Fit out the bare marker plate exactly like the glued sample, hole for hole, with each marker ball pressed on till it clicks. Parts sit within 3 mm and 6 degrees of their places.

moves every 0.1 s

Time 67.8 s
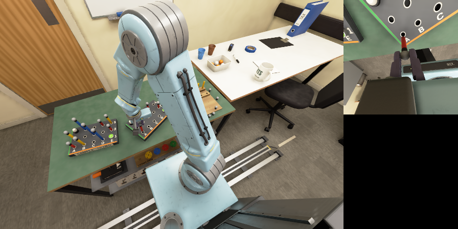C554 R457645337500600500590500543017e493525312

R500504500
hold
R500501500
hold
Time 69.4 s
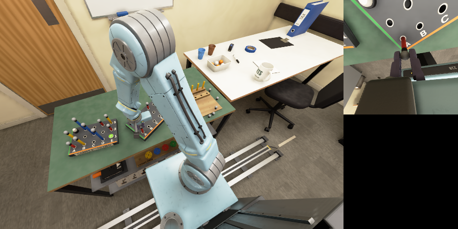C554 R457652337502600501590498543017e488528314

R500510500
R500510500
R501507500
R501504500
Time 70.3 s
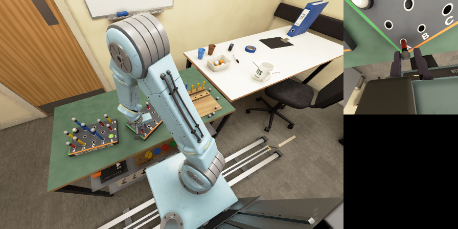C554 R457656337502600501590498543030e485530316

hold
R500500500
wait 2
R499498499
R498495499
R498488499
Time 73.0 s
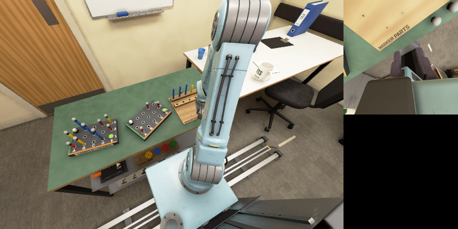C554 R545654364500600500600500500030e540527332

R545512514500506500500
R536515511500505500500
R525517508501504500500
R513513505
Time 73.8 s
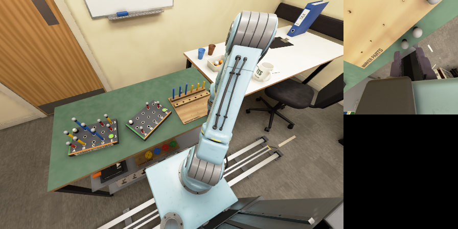C554 R562663369500600500600500492030e552535341

hold
hold
R500507500
R499513500
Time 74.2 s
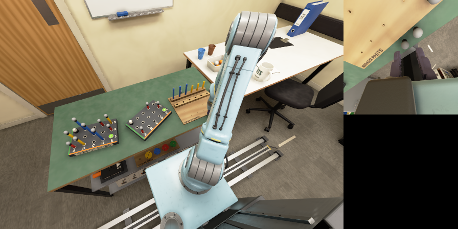C554 R562664369500600500600500492030e552536342

R499515500
R500513500
R501510500
R501507500
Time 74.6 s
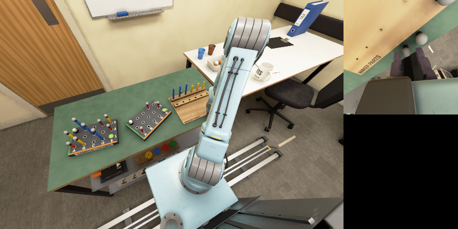C554 R561670369500600500600500492030e553540346

R501504500
hold
R500501500
R500500500500500500470
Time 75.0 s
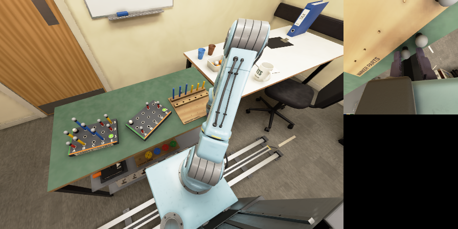C554 R562671369500600500600500492030e554541347

R500500500
hold
hold
hold
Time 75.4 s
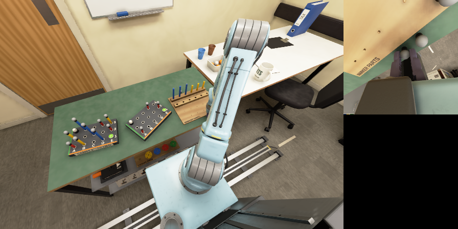C554 R562671369500600500600500492017e554541347

hold
hold
hold
R500496500
R499490501
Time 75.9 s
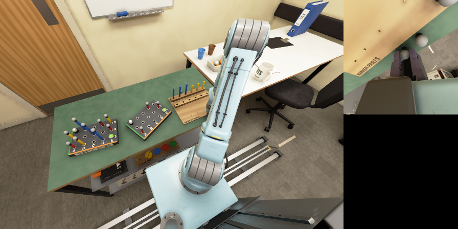C554 R562670369500600500600500492017e553540346

R497483505500498500500
R494478512500496500500
R489474522500493500500
R484472532500491500500
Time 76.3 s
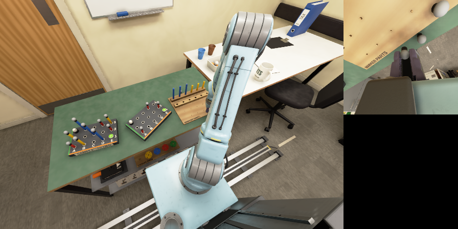C554 R559661375500600500600500498017e549535342

R482473538500489500500
R481475539500488500500
R481476540500488500500
R479477541500488500500
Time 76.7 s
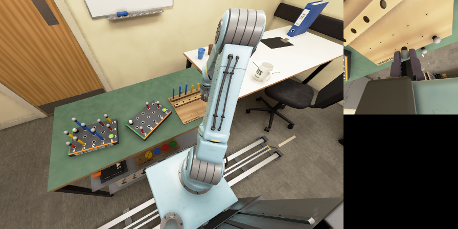C554 R551650392500600500599500515017e543534342

R480479541500488500500
R480480541500488500500e497509512
R480483542500488501500
R481487540500489501500
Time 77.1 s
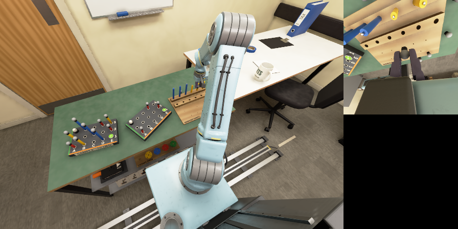C554 R542641410500600500594500533017e541538347

R484497532500491500500
R489506522501493500500
R495509511
R499507503
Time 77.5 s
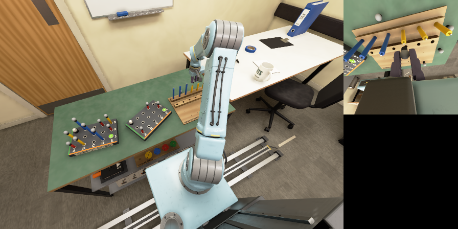C554 R537642420500600500590500543017e540544353

R500504500
hold
R500501500
hold
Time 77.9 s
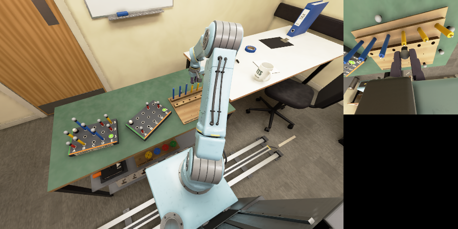C554 R537643421500600500590500543017e540544354

hold
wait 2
R501503500
R501506500
R500507500
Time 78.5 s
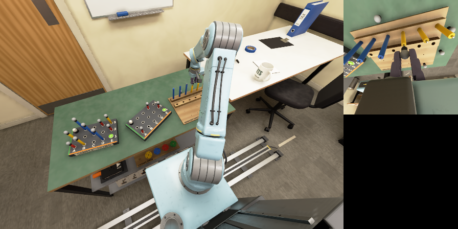C554 R537644421500600500590500543017e540545354

R500506500
R500505500
R500504500
R500503499
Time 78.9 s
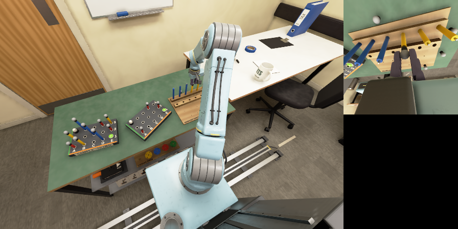C554 R537647421500600500590500543017e540546355

hold
R500500500
hold
R500501500
R500504500
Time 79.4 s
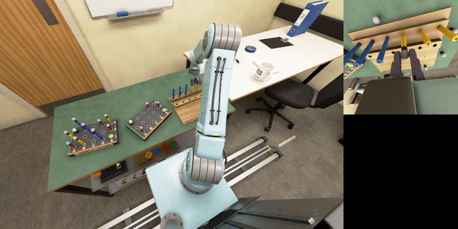C554 R537647420500600500590500543017e540546355

R500506500
R500508500
R500511500
R500511499
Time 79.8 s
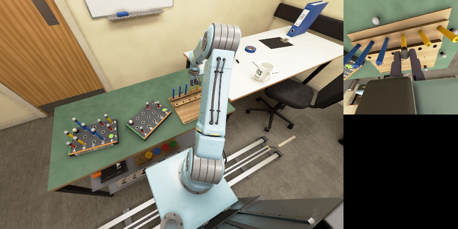C554 R537648421500600501590499543017e540546356

hold
hold
R500503499
R500494499
R500483499
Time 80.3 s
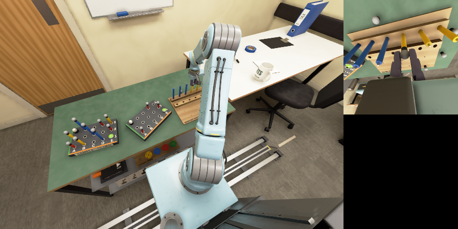C554 R537647420500600500590500543017e540546355

R500472499
R498463499
R496456499
R491452496
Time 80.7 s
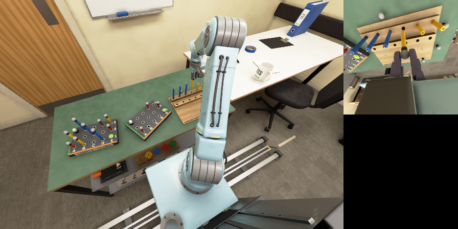C554 R536632420500600500590500543017e539539349

R485453493
R477458490
R469464487
R461475484
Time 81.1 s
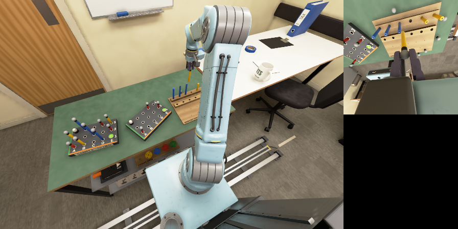C554 R527613416500600500590500543017e533531340

R456485481
R453495480
R453502480
R453507481
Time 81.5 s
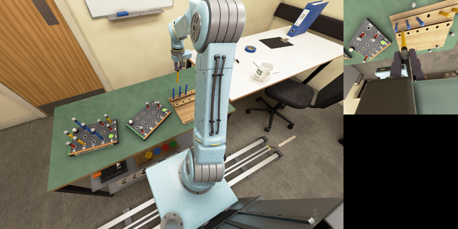C554 R506609408500600500590500543017e525527333

R454510481
R455514481
R455517481
R457521482
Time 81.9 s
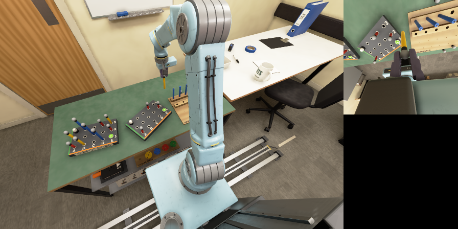C554 R486615399500600500590500543017e517527332

R459525483
R465532485
R471537488
R481537492
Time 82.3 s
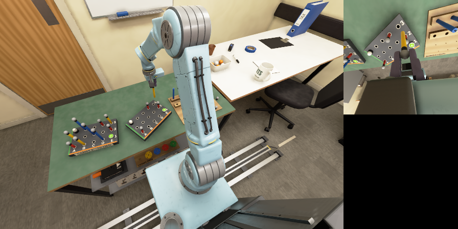C554 R471629392500600500590500543017e508532336

R491531496
R498521499
R499511500
R500504500
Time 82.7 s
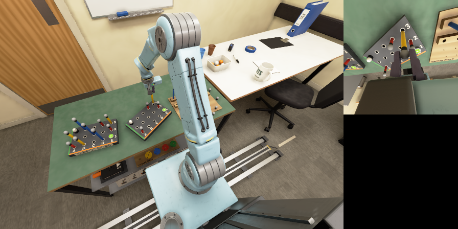C554 R468639391500600500590500543017e505535340

R500501500
hold
hold
hold
R501505500
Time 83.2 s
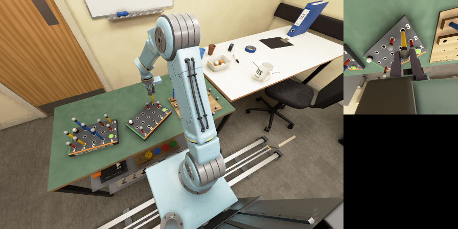C554 R468639391500600500590500543017e505535340

R501509500
R501509500
R500507500
R500506500
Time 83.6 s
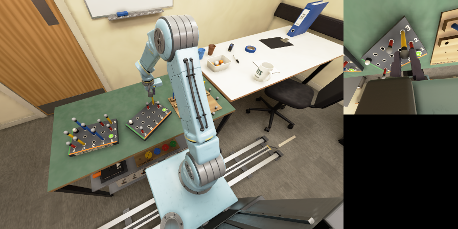C554 R468643391500600500590500543017e504537341

R500504500e503503504
R500502500e503502503
hold
hold
